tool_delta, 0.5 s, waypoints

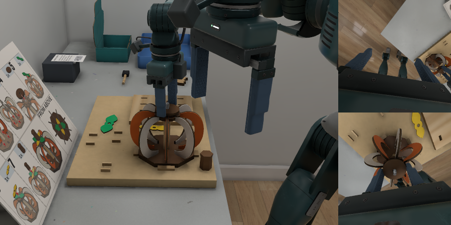R 5 409 868, 5 100 -1, 38 -1 92, 57. L 78 224 484, 0 100 0, -50 0 87, 110. Base. Camera 563, 1 44 90, 100 -2 0

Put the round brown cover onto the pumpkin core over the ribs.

R501500505500499500490 L500500500500500500500 B500500500
